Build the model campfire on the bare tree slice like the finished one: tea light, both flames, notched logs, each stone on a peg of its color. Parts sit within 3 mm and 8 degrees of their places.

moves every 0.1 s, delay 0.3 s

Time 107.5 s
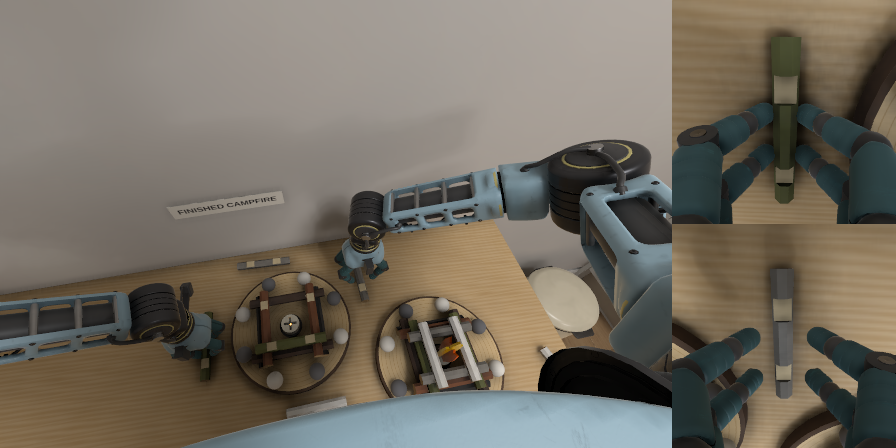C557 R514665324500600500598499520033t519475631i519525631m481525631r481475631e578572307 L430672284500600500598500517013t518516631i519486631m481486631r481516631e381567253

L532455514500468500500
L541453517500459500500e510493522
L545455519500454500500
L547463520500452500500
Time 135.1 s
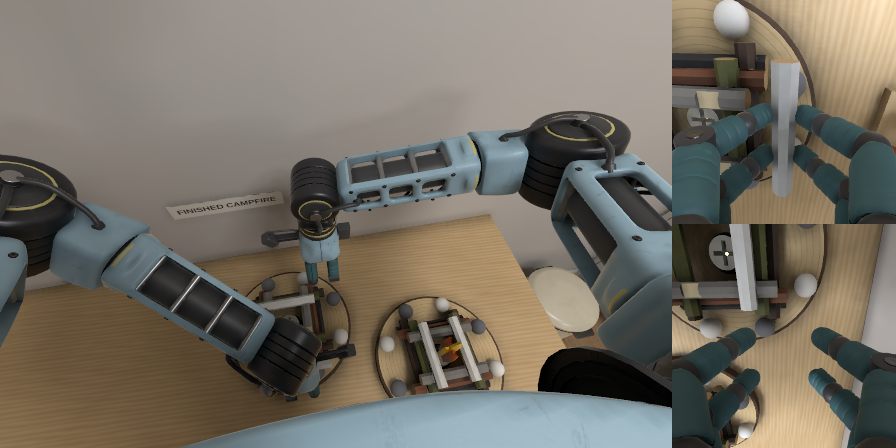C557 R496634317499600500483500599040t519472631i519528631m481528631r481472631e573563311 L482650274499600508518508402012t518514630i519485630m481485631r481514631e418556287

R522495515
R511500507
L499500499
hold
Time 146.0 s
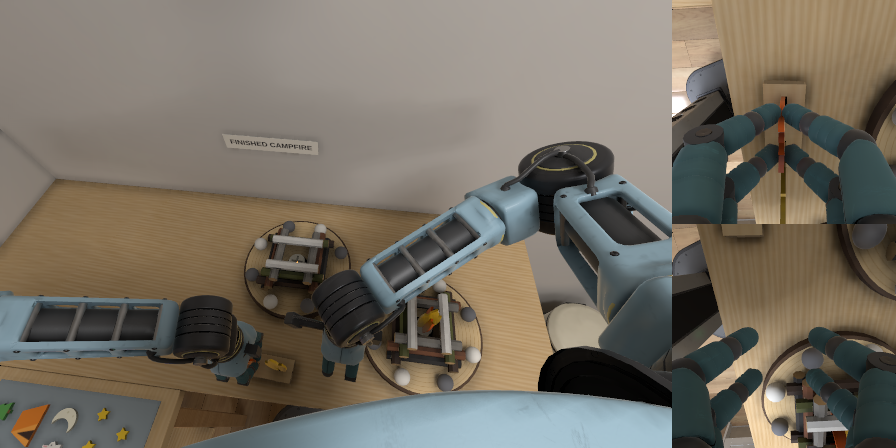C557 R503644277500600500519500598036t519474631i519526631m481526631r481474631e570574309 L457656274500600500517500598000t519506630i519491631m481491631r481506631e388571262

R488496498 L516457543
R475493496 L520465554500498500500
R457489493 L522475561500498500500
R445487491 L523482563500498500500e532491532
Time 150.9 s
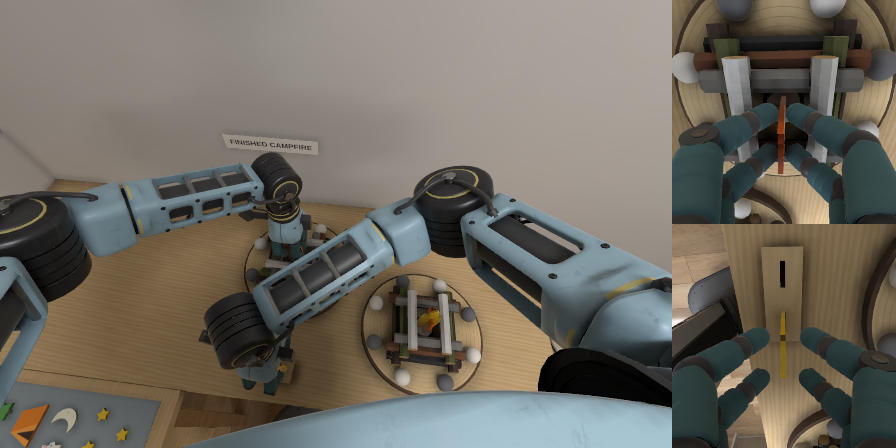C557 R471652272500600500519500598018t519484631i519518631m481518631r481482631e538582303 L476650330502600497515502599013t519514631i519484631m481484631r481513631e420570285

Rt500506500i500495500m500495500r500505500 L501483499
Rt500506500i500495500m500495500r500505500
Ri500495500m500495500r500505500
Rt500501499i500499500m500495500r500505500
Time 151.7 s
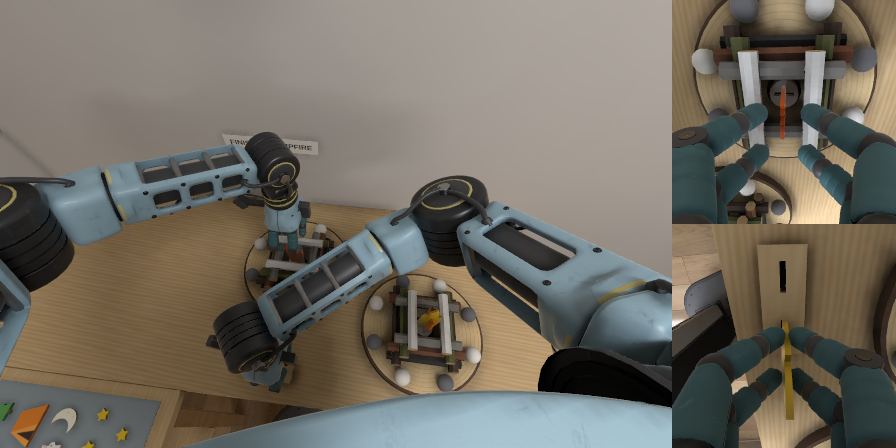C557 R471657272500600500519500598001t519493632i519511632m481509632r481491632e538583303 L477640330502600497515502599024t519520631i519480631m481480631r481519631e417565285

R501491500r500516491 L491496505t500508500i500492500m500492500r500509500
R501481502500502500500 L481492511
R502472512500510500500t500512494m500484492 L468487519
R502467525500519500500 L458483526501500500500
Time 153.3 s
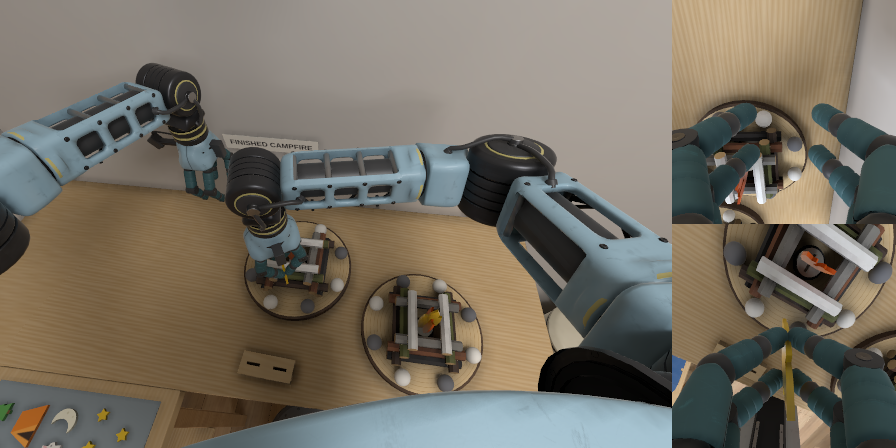C557 R475627315500600500597500526000t519496631i519510631m481508630r481493631e552571310 L435627356501600499515501599039t519528631i519472631m481472631r481528631e412559284

R502505512
R501503504501504500500
hold
hold
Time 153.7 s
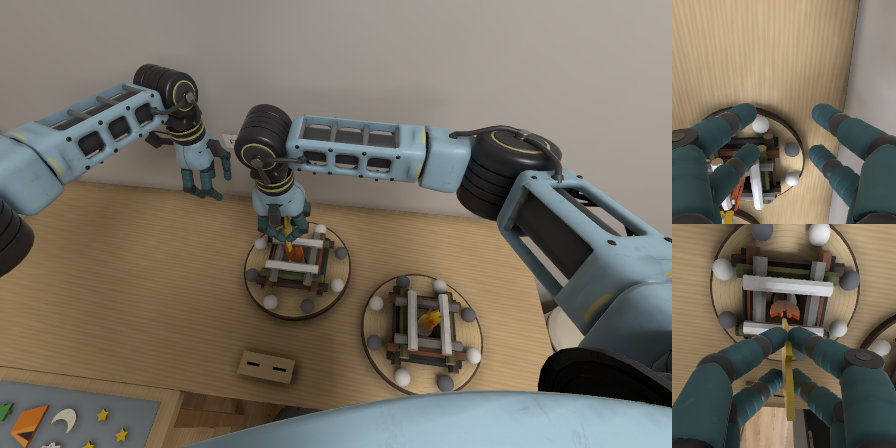C557 R476626328500600500600500493000t519496631i519510631m481508630r481493631e551570311 L435627356500600500515500599039t519528631i519472631m481472631r481528631e411559284

R501500499500500500500
hold
hold
L501498498
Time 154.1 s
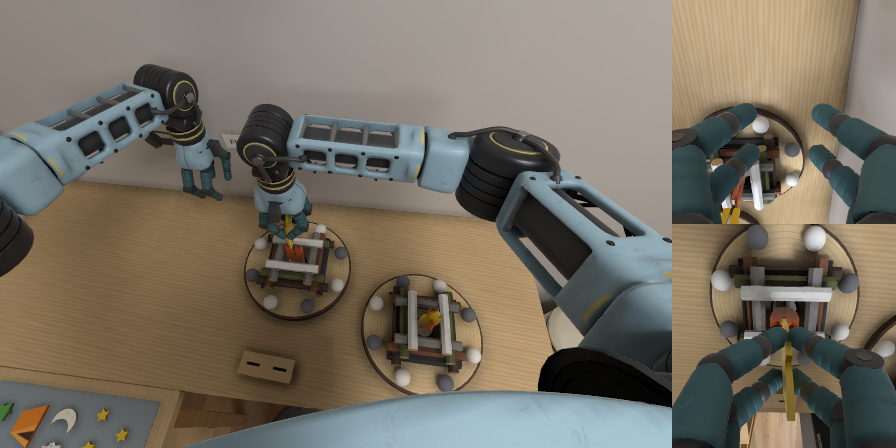C557 R476627329500600500600500491000t519496631i519510631m481508630r481493631e551570311 L435627356500600500515500599039t519528631i519472631m481472631r481528631e411559284

hold
hold
hold
R500510499500499498500
R499521500500499497500
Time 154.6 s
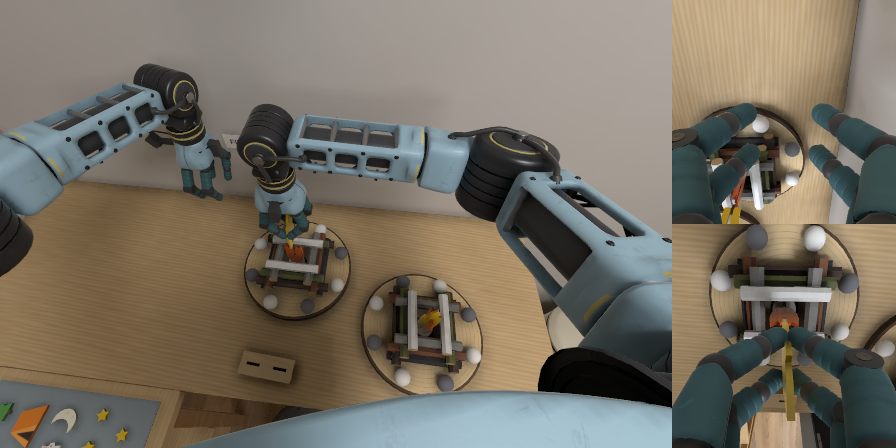C557 R476627329500600500600500491000t519496631i519510631m481508630r481493631e551570311 L435627356500600500515500599039t519528631i519472631m481472631r481528631e411559284

R499529499500499497500
R499527499
R500519499
hold
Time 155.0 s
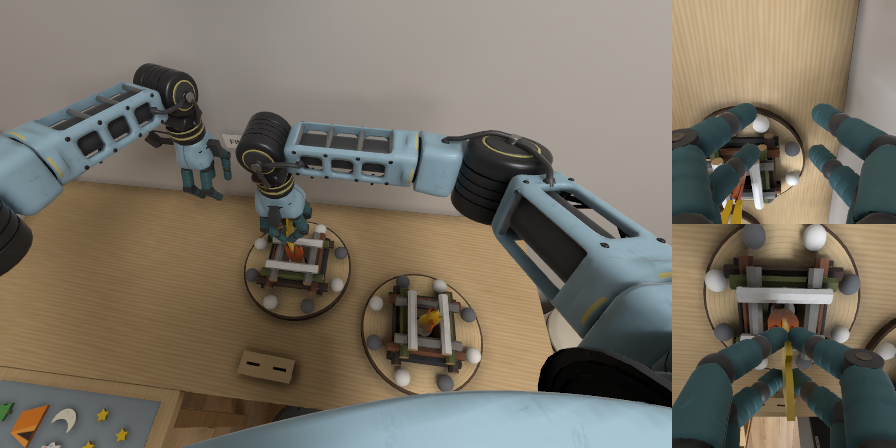C557 R476632329503600500600497492000t519496631i519510631m481508630r481493631e548572310 L435627356500600500515500599039t519528631i519472631m481472631r481528631e411559284

R501502499
hold
hold
hold
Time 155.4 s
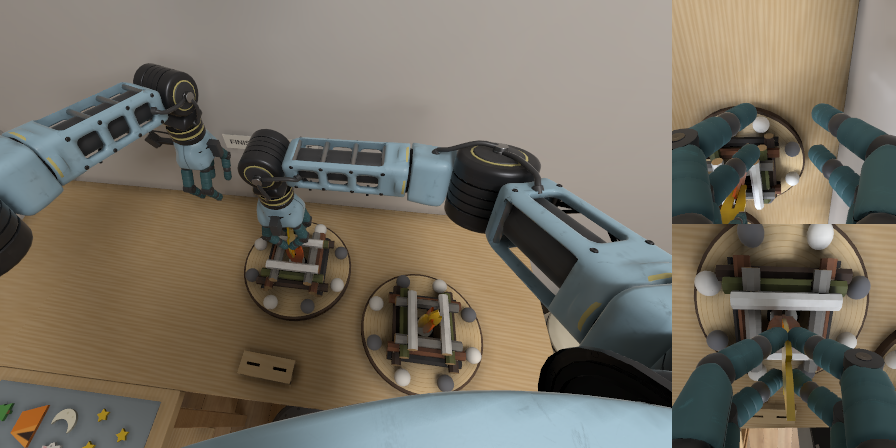C557 R476637329503600500600497492000t519496631i519510631m481508630r481493631e547574309 L435627356500600500515500599039t519528631i519472631m481472631r481528631e411559284

R502500499
R502502499
R502504499
R501506499
R501506499
R501506499
R501506499
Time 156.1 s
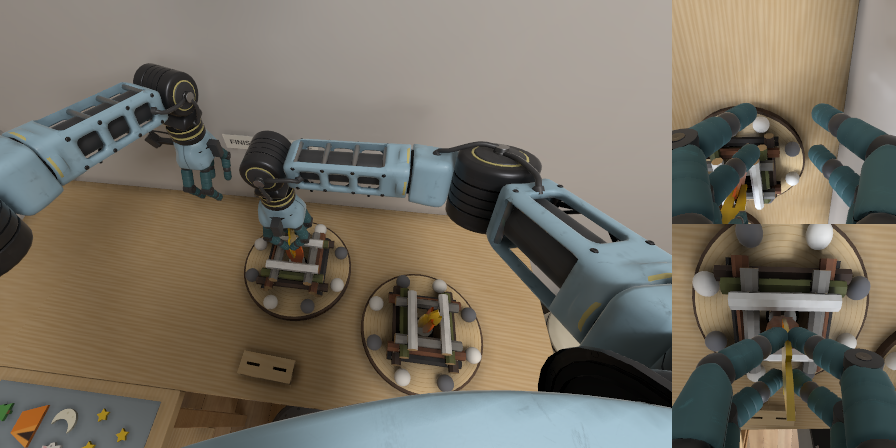C557 R476638329503600500600497492000t519496631i519510631m481508630r481493631e548574309 L435627356500600500515500599039t519528631i519472631m481472631r481528631e411559284

R501506498
R501506498
R501506499t500511495i500480490
R501506499
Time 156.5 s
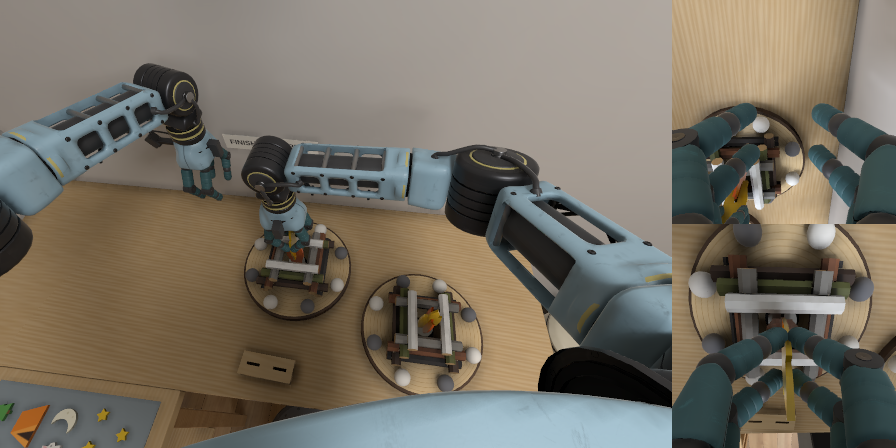C557 R476641329503600500600497492000t519496631i519510631m481508630r481493631e548575308 L435627356500600500515500599039t519528631i519472631m481472631r481528631e411559284

R501506499
R501506499
R501507499
R501507499
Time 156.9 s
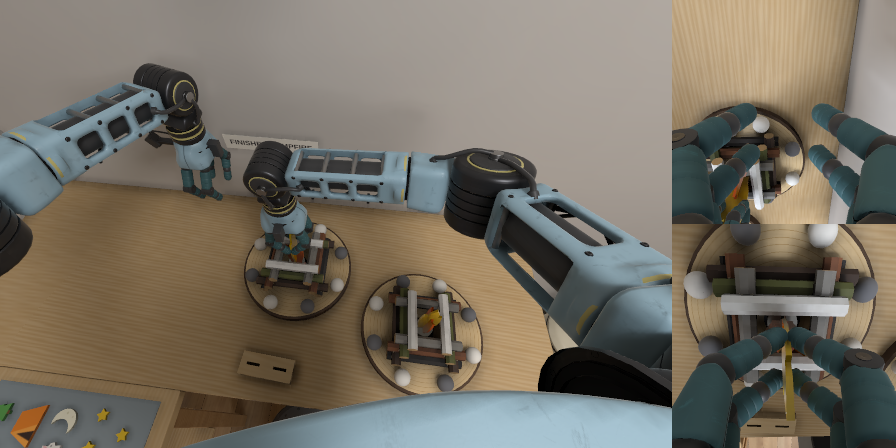C557 R476643329503600500600497492000t519495631i519510631m481508630r481493631e547576308 L435627356500600500515500599039t519528631i519472631m481472631r481528631e411559284

R501506499
R501506499
R501506499
R501506499
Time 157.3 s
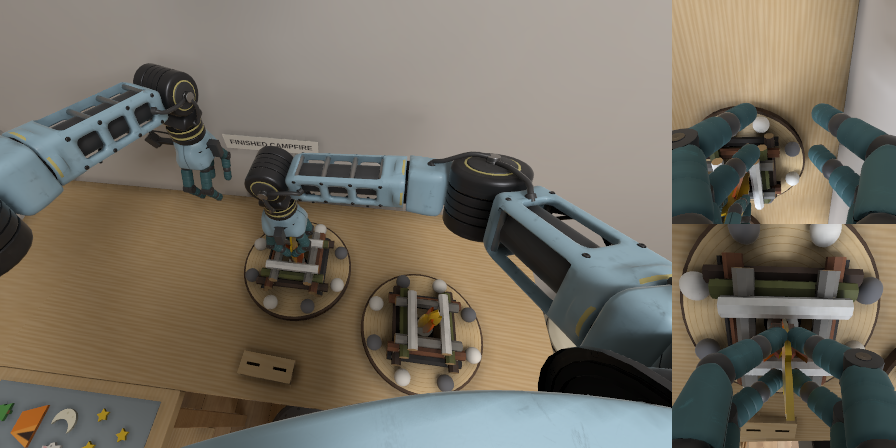C557 R476646329503600500600497492000t519495631i519510631m481508630r481493631e547577307 L435627356500600500515500599039t519528631i519472631m481472631r481528631e411559284

R501506499
R501506499
R501499499
hold
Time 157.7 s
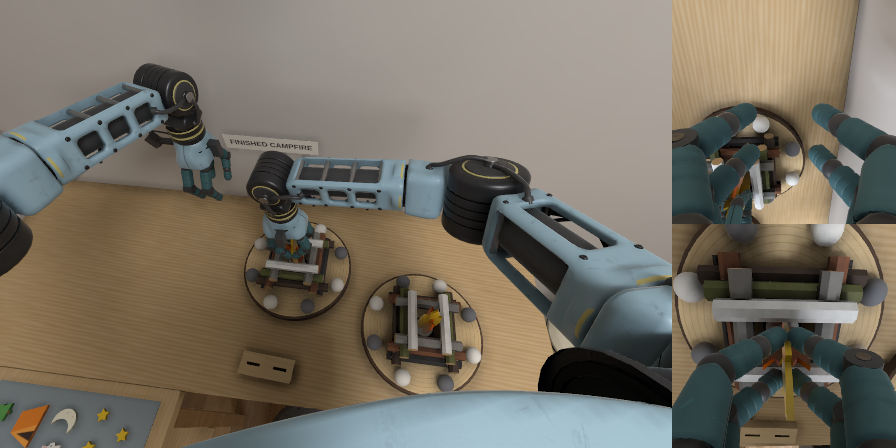C557 R476648329503600500600497492000t519495631i519510631m481508630r481493631e547578307 L435627356500600500515500599039t519528631i519472631m481472631r481528631e411559284

hold
hold
hold
hold
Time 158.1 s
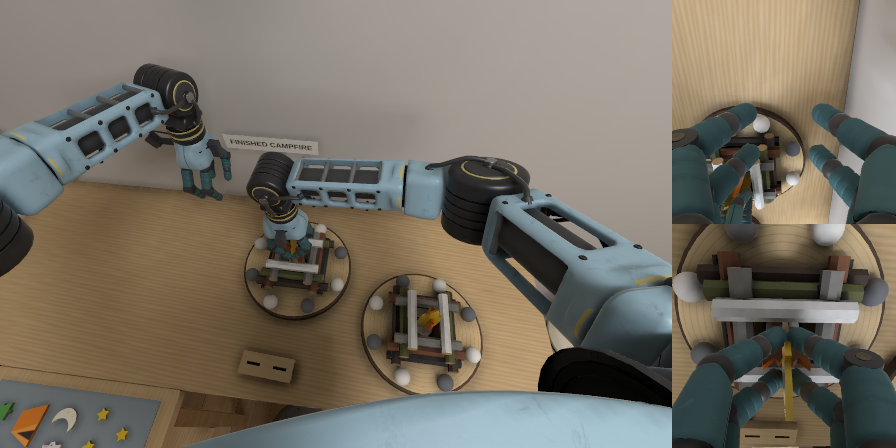C557 R476648329503600500600497492000t519495631i519510631m481508630r481493630e547578307 L435627356500600500515500599039t519528631i519472631m481472631r481528631e411559284

hold
R501500499500498500500
R501500499500496500500
R501501499500498500500
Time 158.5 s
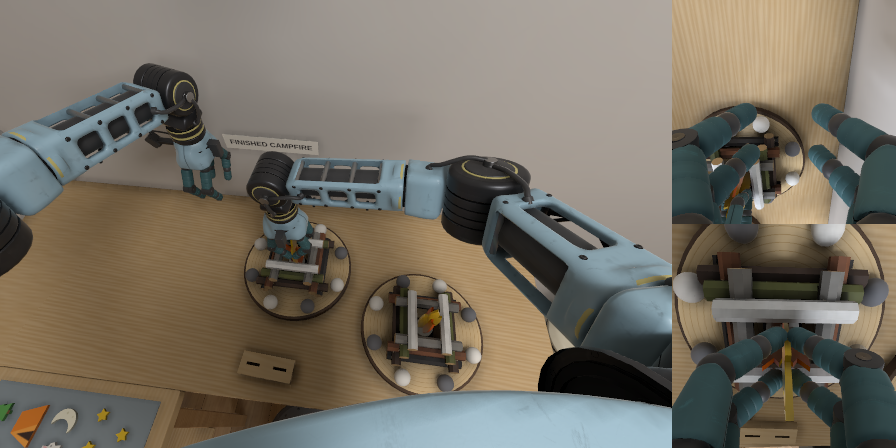C557 R476648329503600500600497492000t519495631i519510631m481508630r481493630e547578307 L435627356500600500515500599039t519528631i519472631m481472631r481528631e411559284

R502501499500501500500
R502501499500505500500
R501501500500506500500
R501500500500506500500
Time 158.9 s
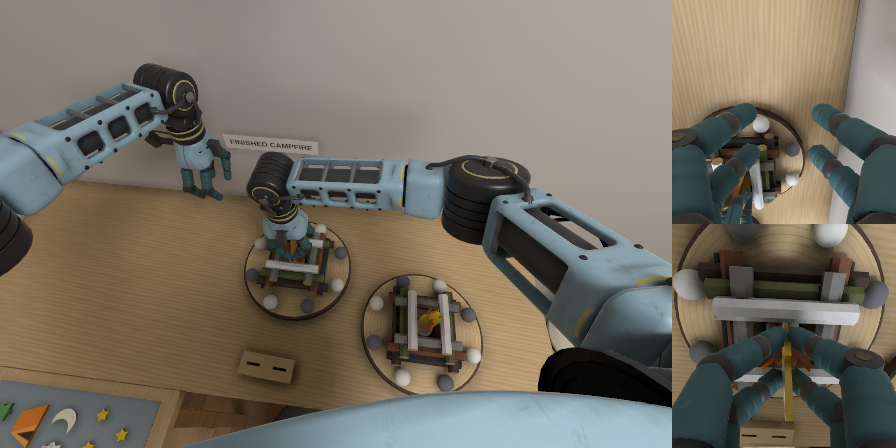C557 R476648329503600500600497494000t519495631i519510631m481508630r481493630e547578307 L435627356500600500515500599039t519528631i519472631m481472631r481528631e411559284

R500501499
hold
R500501498500500500500
R500500499500498500500
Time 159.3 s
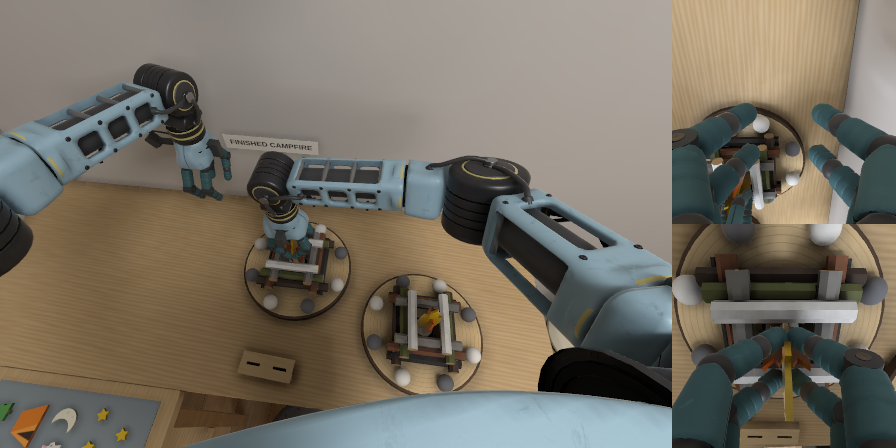C557 R476648329503600500599497488000t519495631i519510631m481508630r481493630e547578307 L435627356500600500515500599039t519528631i519472631m481472631r481528631e411559284

R500501499500496500500
R500501499500494500500
R501501499500493500500
R501501499500496500500
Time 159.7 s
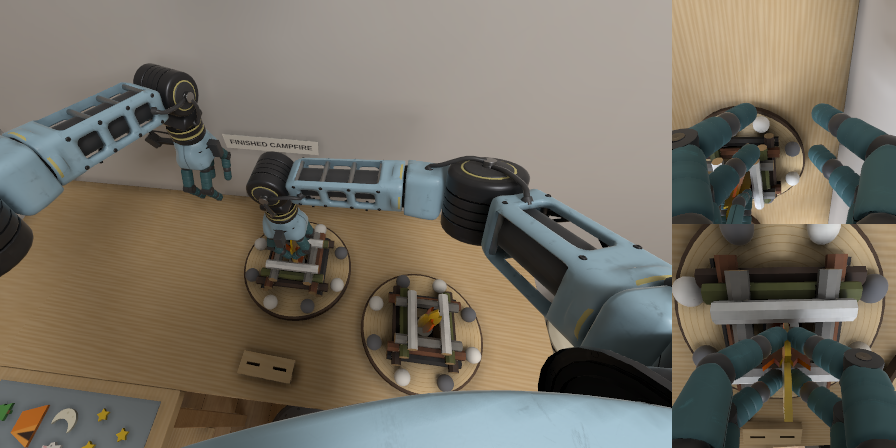C557 R476648329503600500599497489000t519495631i519510631m481508630r481493630e546578307 L435627356500600500515500599039t519528631i519472631m481472631r481528631e411559284

R502500499500501500500
R502500499500503500500
R501501499
hold
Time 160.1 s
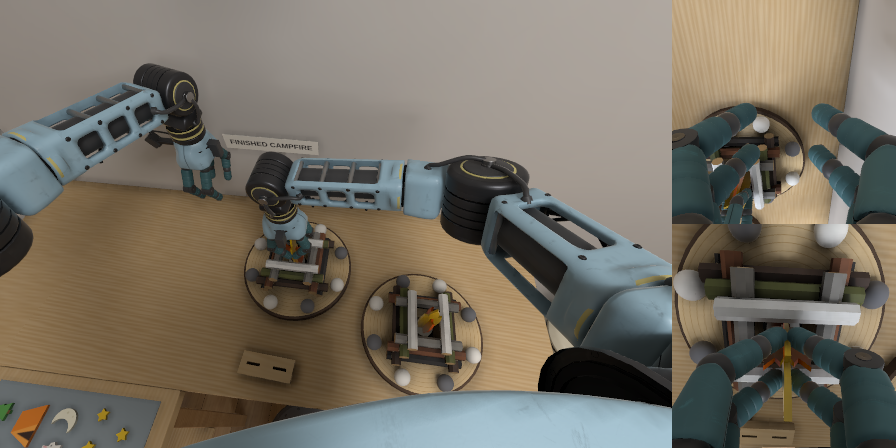C557 R476648329504600500600496495000t519495631i519510631m481508630r481493630e546578307 L435627356500600500515500599039t519528631i519472631m481472631r481528631e411559284

hold
hold
R501493499
R501485499
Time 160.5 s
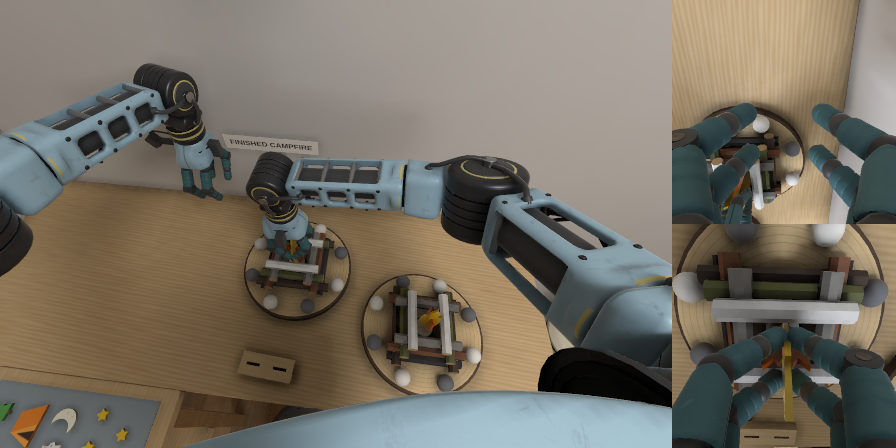C557 R476648329504600500600496492000t519495631i519510631m481508630r481493630e546578307 L435627356500600500515500599039t519528631i519472631m481472631r481528631e411559284

R501478500
R501475499
R501474499
R501473499
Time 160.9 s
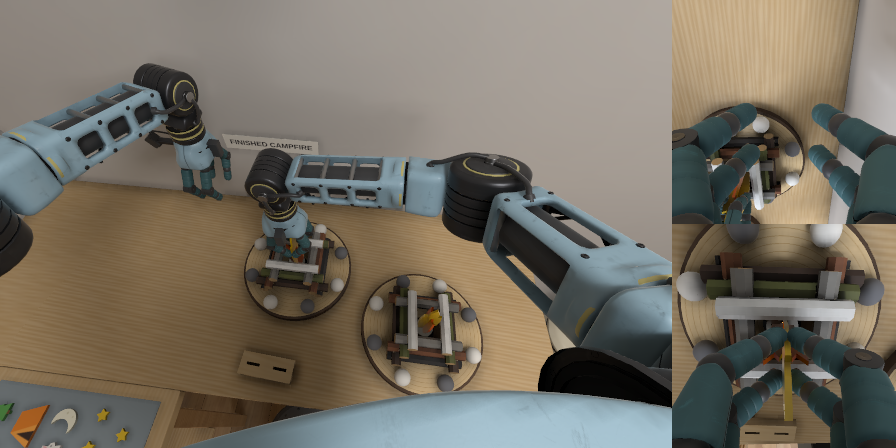C557 R476644329503600500600497492000t519495631i519510631m481508630r481493631e547576308 L435627356500600500515500599039t519528631i519472631m481472631r481528631e411559284

R501473499
R501473499
R501475499
R501479499
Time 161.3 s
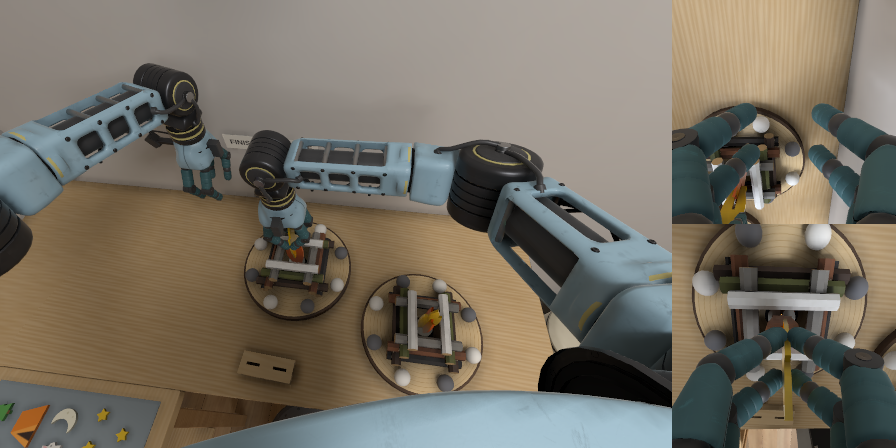C557 R476635329503600501600497492000t519495631i519510631m481508630r481493631e548573310 L435627356500600500515500599039t519528631i519472631m481472631r481528631e411559284

R501486499
hold
hold
hold
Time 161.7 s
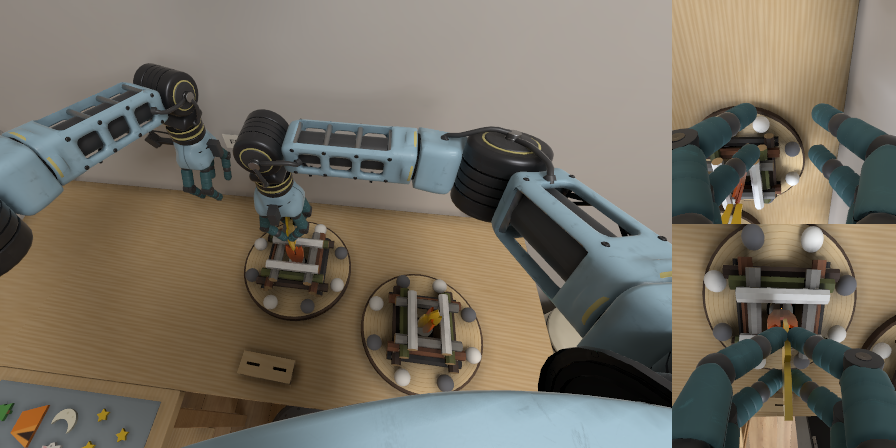C557 R476628329503600501600497492000t519495631i519510631m481508630r481493631e549570311 L435627356500600500515500599039t519528631i519472631m481472631r481528631e411559284

R500510500500501501500
R500521500500502502500
R500528499
R501526499
R501517499
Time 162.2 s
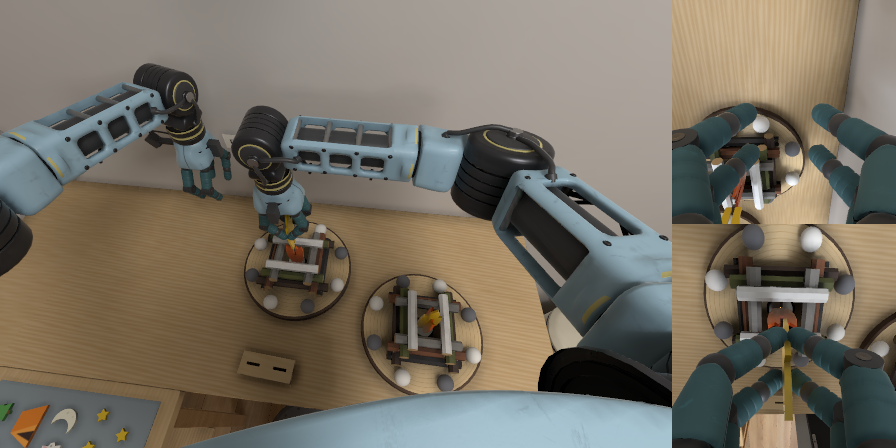C557 R476629329503600500600497491000t519495631i519510631m481508630r481493631e549571310 L435627356500600500515500599039t519528631i519472631m481472631r481528631e411559284

hold
R500502499m500483491
hold
hold
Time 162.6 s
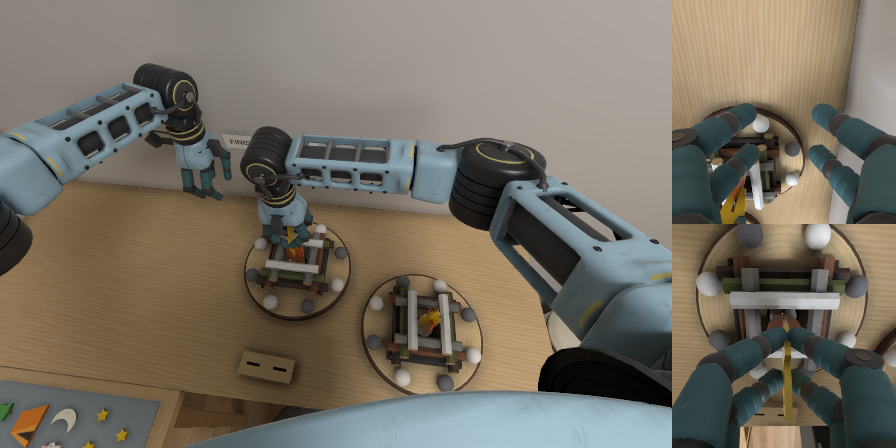C557 R476637329502600500600498490000t519495631i519510631m481508630r481493631e549574309 L435627356500600500515500599039t519528631i519472631m481472631r481528631e411559284

R501500499
hold
R501502499
R501503499
R501505499
R501506499
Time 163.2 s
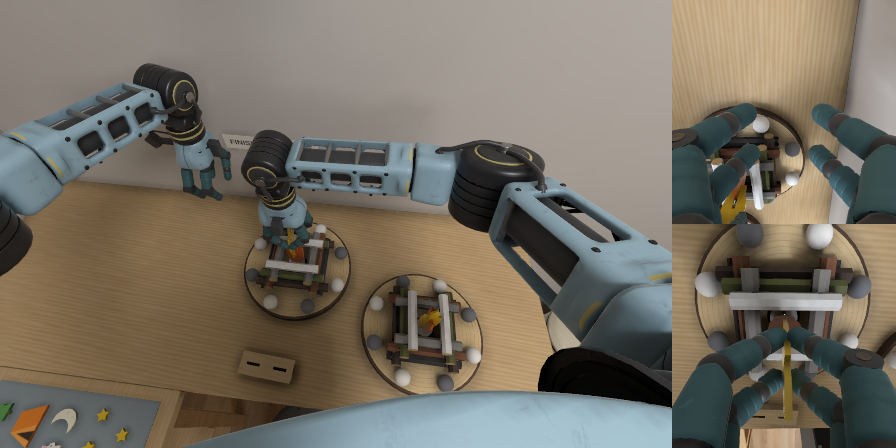C557 R476638329502600500600498490000t519495631i519510631m481508630r481493631e549574309 L435627356500600500515500599039t519528631i519472631m481472631r481528631e411559284

R501506499
R501506499
R501506499500500501500
R501506498
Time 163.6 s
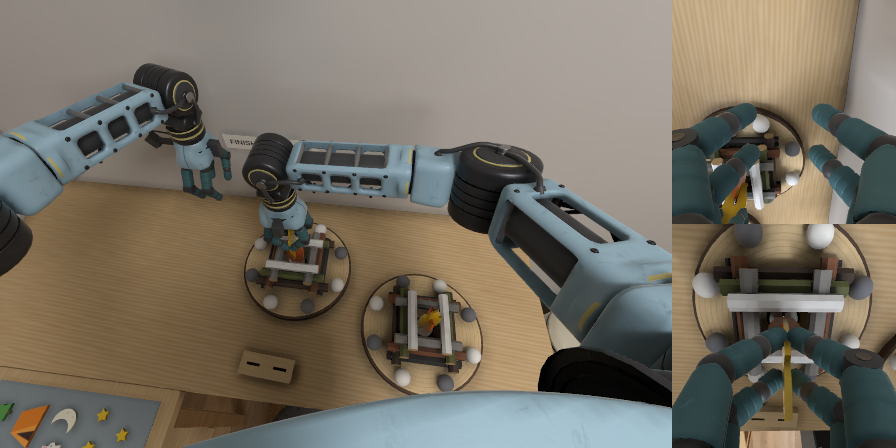C557 R476640329502600500600498490000t519495631i519510631m481508630r481493631e548575309 L435627356500600500515500599039t519528631i519472631m481472631r481528631e411559284

R501506499
R501506499
R501506499
R501506499
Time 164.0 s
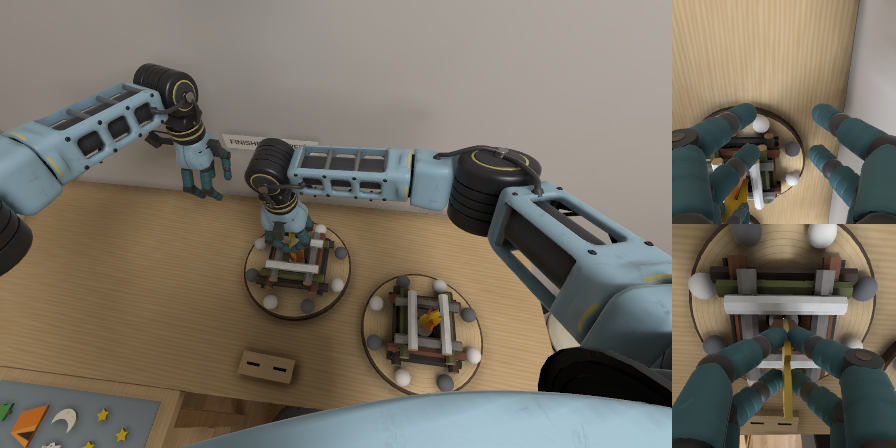C557 R476642329501600500600499490000t519495631i519510631m481508630r481493631e549576308 L435627356500600500515500599039t519528631i519472631m481472631r481528631e411559284

R501506499
R501507499
R500507498
R500506498
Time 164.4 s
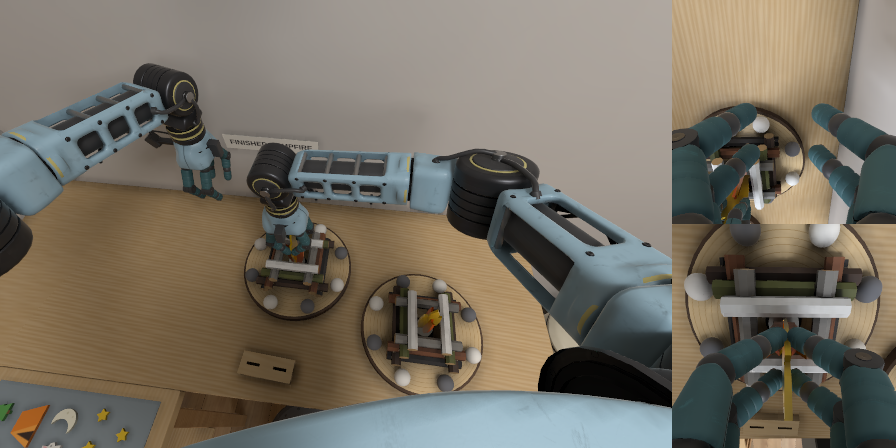C557 R476644329501600500600499490000t519495631i519510631m481508630r481493631e548577308 L435627356500600500515500599039t519528631i519472631m481472631r481528631e411559284

R501506499
R501506500
R501506500
R501506499
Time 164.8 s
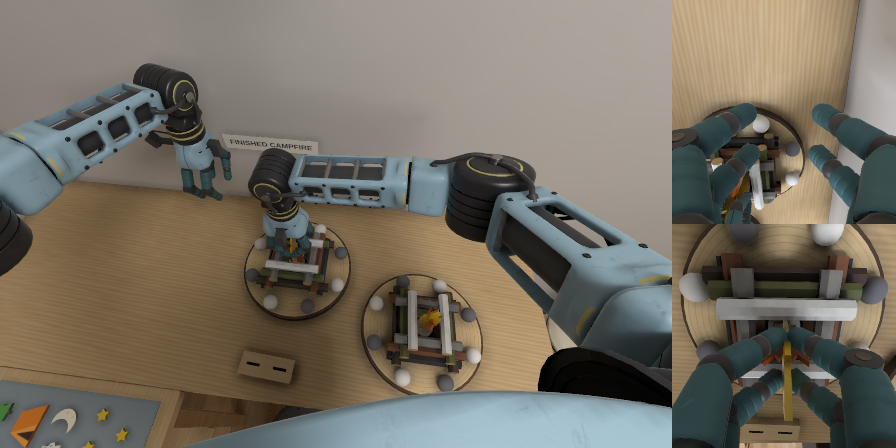C557 R476647329501600500600499490000t519495631i519510631m481508630r481493631e548578307 L435627356500600500515500599039t519528631i519472631m481472631r481528631e411559284

R501499499
hold
hold
hold
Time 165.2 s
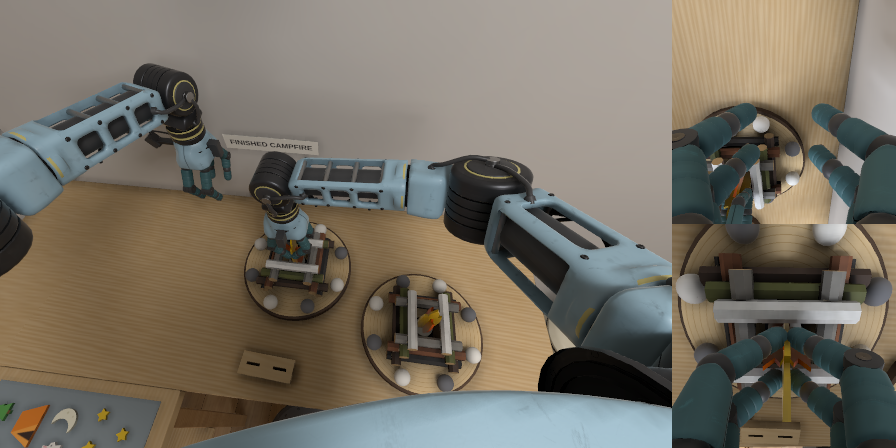C557 R476648330501600500600499490000t519495631i519510631m481508630r481493631e547578308 L435627356500600500515500599039t519528631i519472631m481472631r481528631e411559284

hold
hold
hold
R501500499500498500500
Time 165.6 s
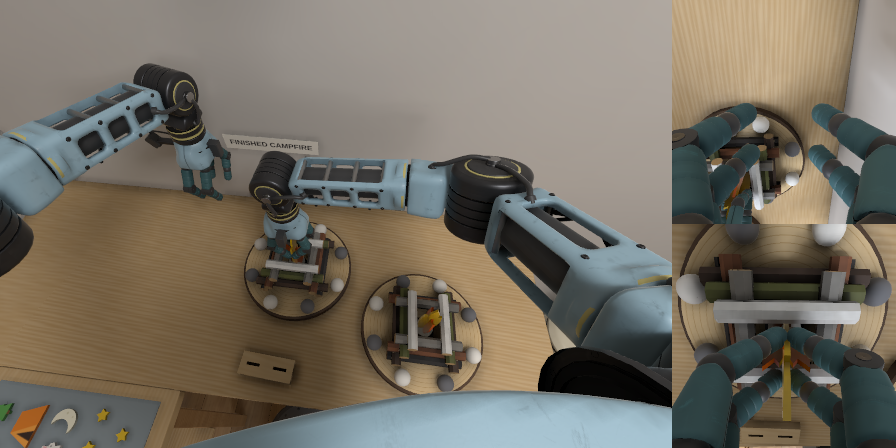C557 R476648329501600500600499490000t519495631i519510631m481508630r481493631e548578307 L435627356500600500515500599039t519528631i519472631m481472631r481528631e411559284

R501500498500496500500
R502501499501498500500
R502501499501501500500
R501501500500504500500
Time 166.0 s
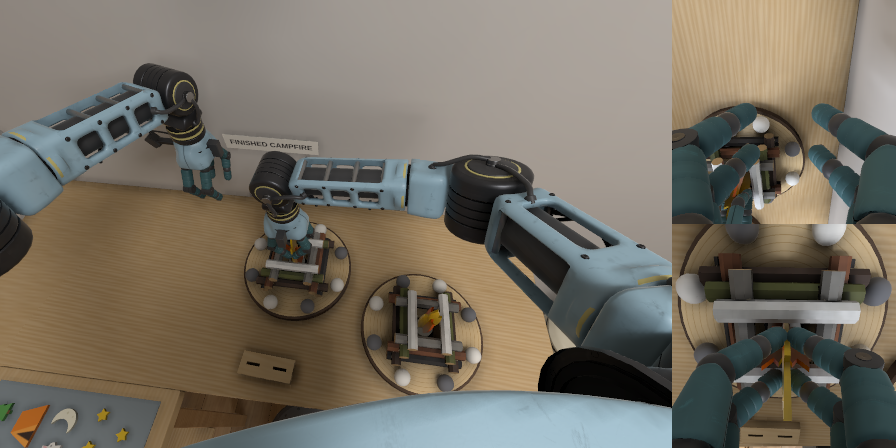C557 R476648329501600500600499491000t519495631i519510631m481508630r481493631e548578307 L435627356500600500515500599039t519528631i519472631m481472631r481528631e411559284

R501501500500506500500
R500500500500506500500
R500501499500505500500
hold
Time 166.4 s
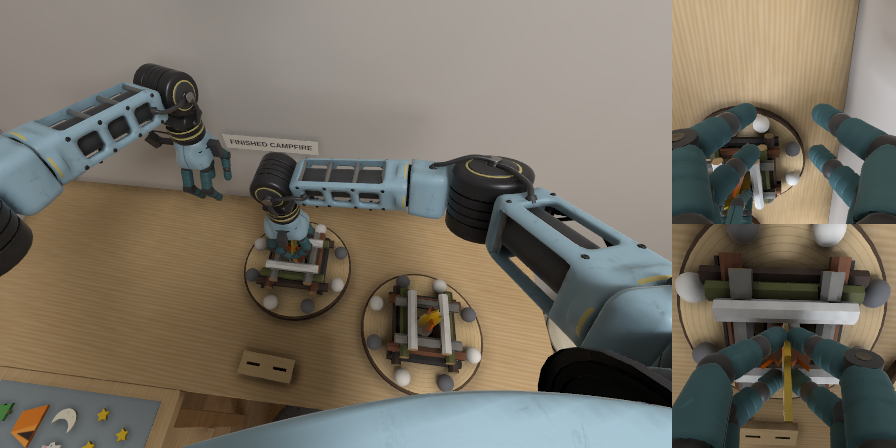C557 R476648329501600501600499490000t519495631i519510631m481508630r481493631e548578308 L435627356500600500515500599039t519528631i519472631m481472631r481528631e411559284

R500501498500500500500
R500500498500497500500
R500501499500495500500
R501501499500494500500
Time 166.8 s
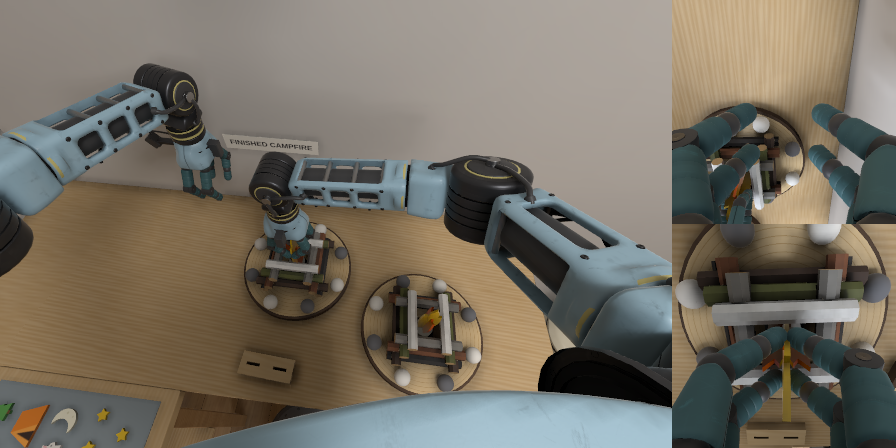C557 R476648329501600501599499485000t519495631i519510631m481508630r481493631e548578307 L435627356500600500515500599039t519528631i519472631m481472631r481528631e411559284

R501501500500494500500
hold
R501499499500501500500
R502499498
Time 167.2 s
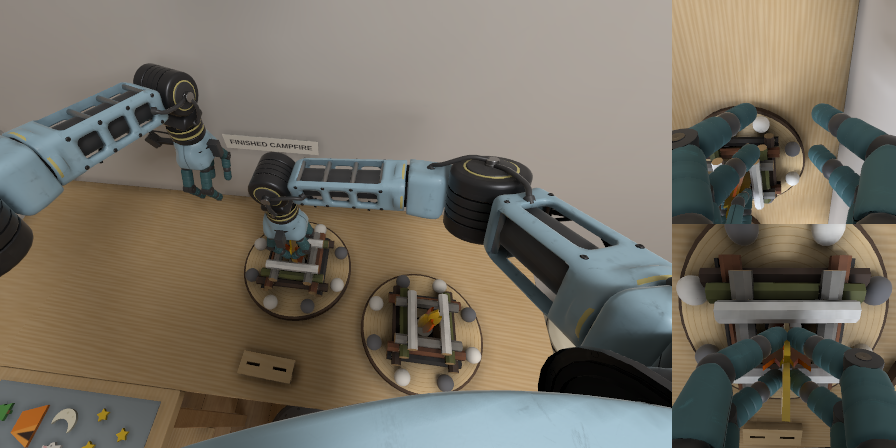C557 R476648329502600501600498491000t519495631i519510631m481508630r481493631e547578307 L435627356500600500515500599039t519528631i519472631m481472631r481528631e411559284

R502500498
hold
hold
hold
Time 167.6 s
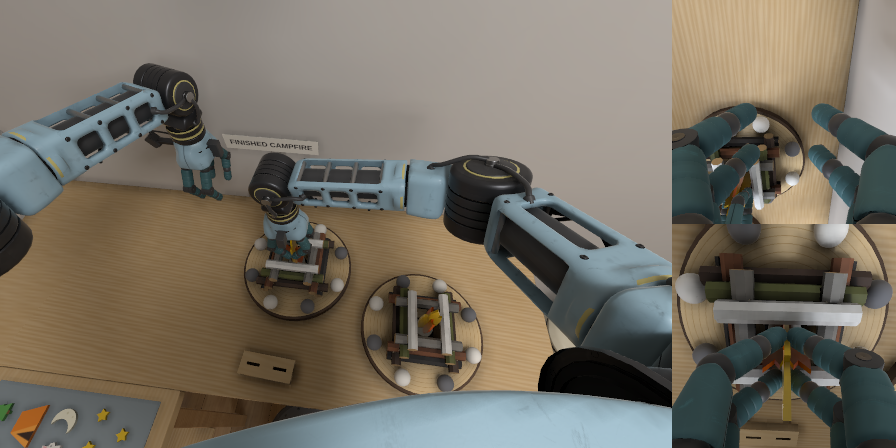C557 R476648329502600501600498491000t519495631i519510631m481508630r481493631e548578307 L435627356500600500515500599039t519528631i519472631m481472631r481528631e411559284

hold
R501501499
R501504499
R501505499
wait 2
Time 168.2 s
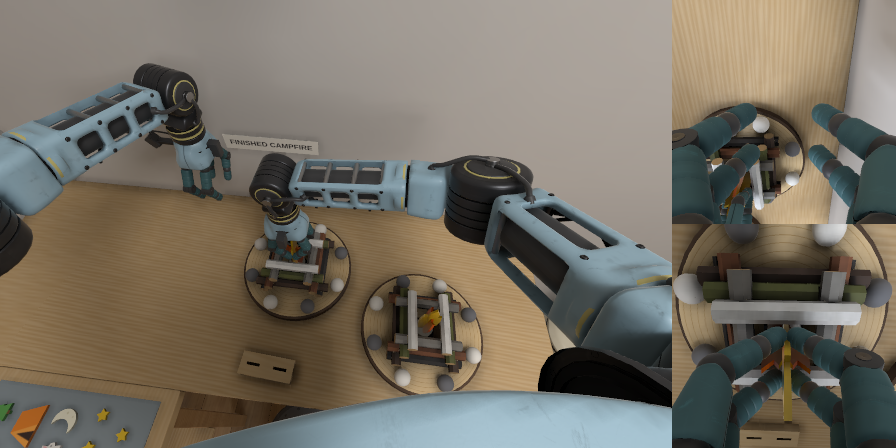C557 R476649329502600501600498491000t519495631i519510631m481508630r481493631e548578307 L435627356500600500515500599039t519528631i519472631m481472631r481528631e411559284

hold
Rt500507497i500488495m500490496r500509496
R501499499t500501499i500498499m500498499r500502499
Rt500498500i500502500m500502500r500498500
Rt500496500i500504500m500504500r500496500
R500498499t500490500i500507500m500508500r500492500
R500494499t500478499i500520499m500521500r500480500
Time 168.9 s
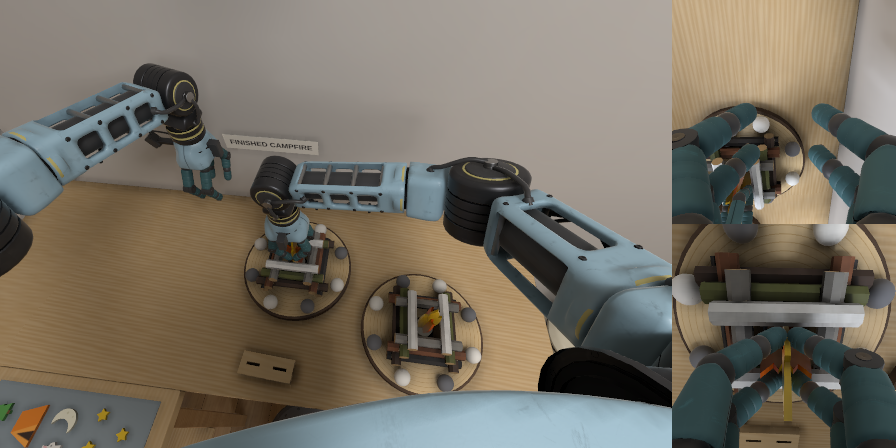C557 R476650329502600501600498491000t519494632i519511631m481509631r481492631e547578307 L435627356500600500515500599039t519528631i519472631m481472631r481528631e411559284

R500484499t500479499i500517499r500481500
R502473500i500512500m500513500r500486500
R509459502t500495500
R519451505
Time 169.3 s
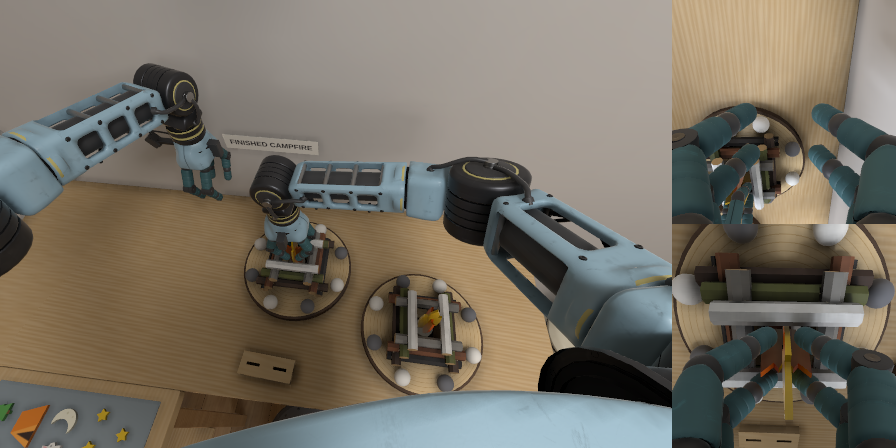C557 R476649329502600501600498491027t519479631i519522631m481521631r481480631e548578307 L435627356500600500515500599039t519528631i519472631m481472631r481528631e411559284

R533451509499501501500
R545458512
R554467515
R559475516
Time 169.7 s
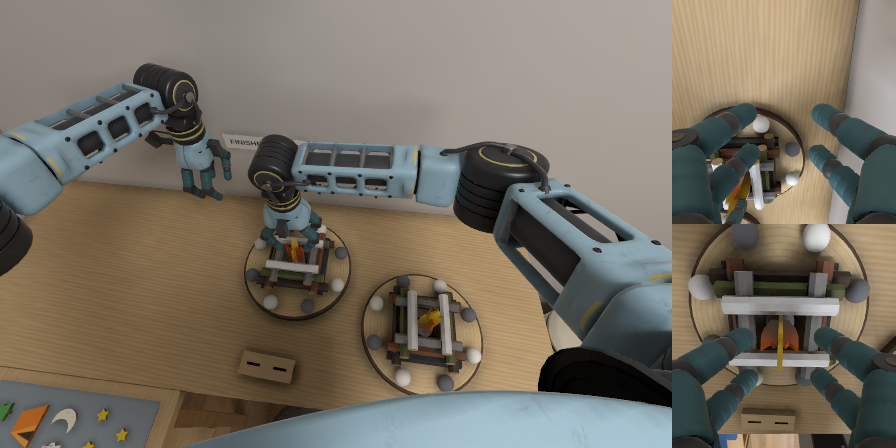C557 R480635330501600501600499491044t519470631i519530631m481530631r481470631e555572310 L435627356500600500515500599039t519528631i519472631m481472631r481528631e411559284

R562484517
R563491518
R562499518499500500500
R558505516
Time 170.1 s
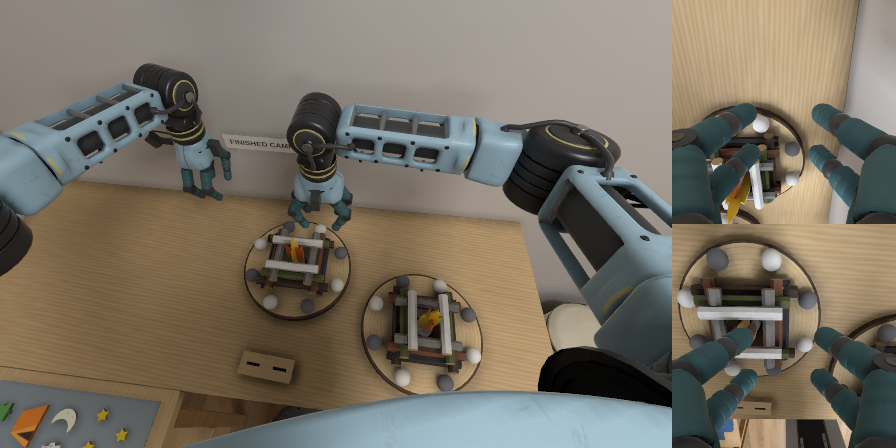C557 R498624336500600501600500490044t519470631i519530631m481530631r481470631e572567310 L435627356500600500515500599039t519528631i519472631m481472631r481528631e411559284

R546511512
R531513508
R516510504
hold
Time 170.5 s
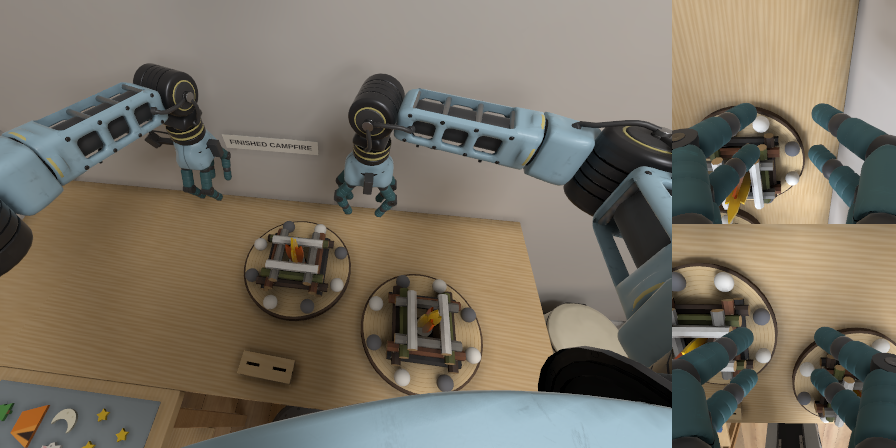C557 R518624342499600500600500490044t519470631i519530631m481530631r481470631e587565305 L434627356500600500515500599039t519528631i519472631m481472631r481528631e411559284

hold
hold
hold
hold
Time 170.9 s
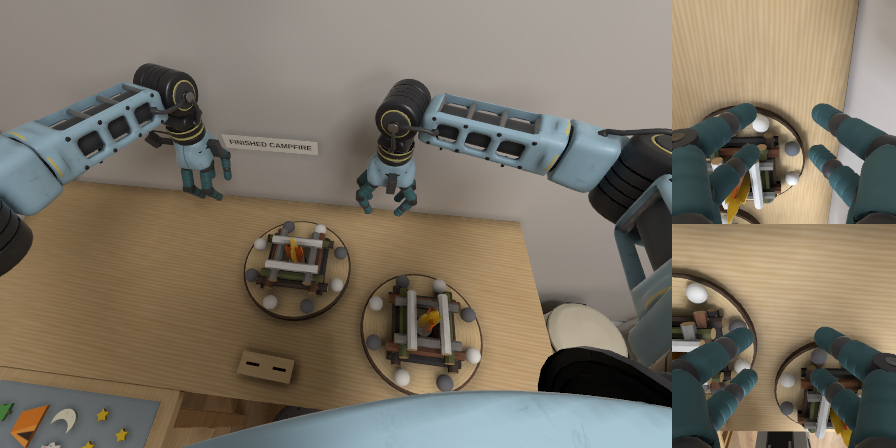C557 R524627344500600499600500490044t519470631i519530631m481530631r481470631e589566303 L434627356500600500515500599039t519528631i519472631m481472631r481528631e411559284

hold
R499499498
hold
hold
R499499499
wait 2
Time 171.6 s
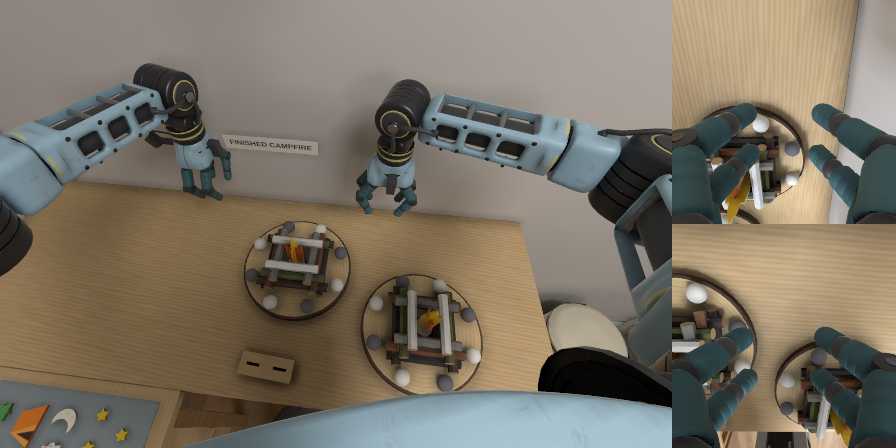C557 R524627344500600500600500490044t519470631i519530631m481530631r481470631e589566304 L434627356500600500515500599039t519528631i519472631m481472631r481528631e411559284

hold
hold
hold
hold
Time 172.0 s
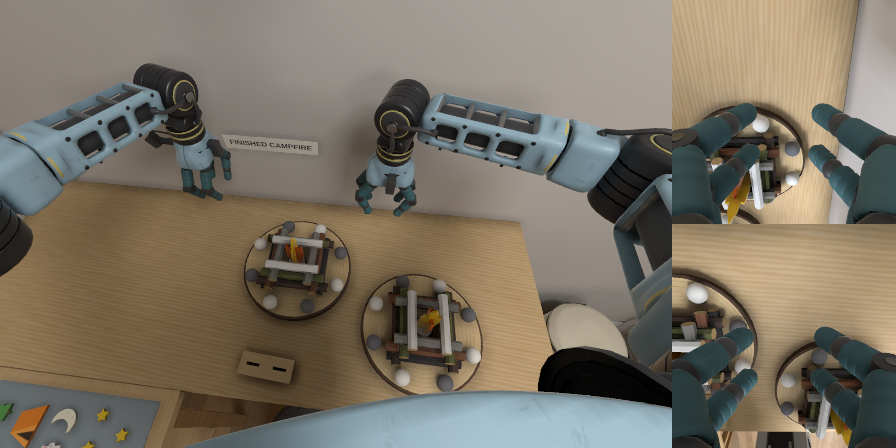C557 R524627344500600500600500490044t519470631i519530631m481530631r481470631e589566304 L434627356500600500515500599039t519528631i519472631m481472631r481528631e411559284

hold
hold
hold
hold
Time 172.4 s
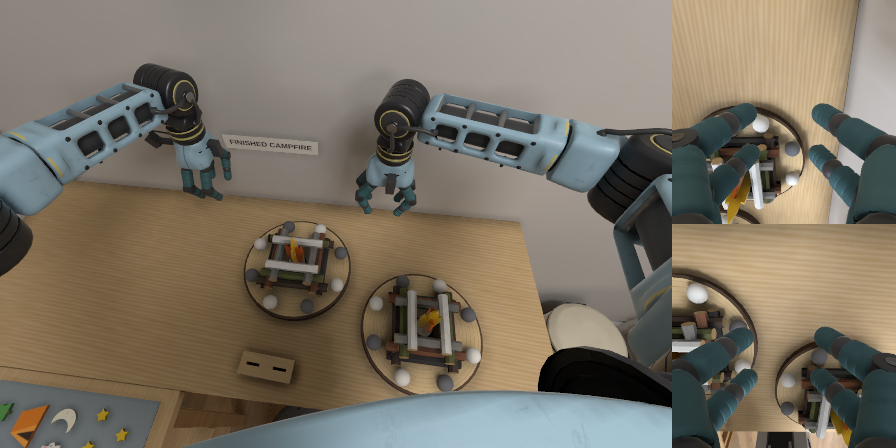C557 R524627344500600500600500490044t519470631i519530631m481530631r481470631e589566304 L435627356500600500515500599039t519528631i519472631m481472631r481528631e411559284

done
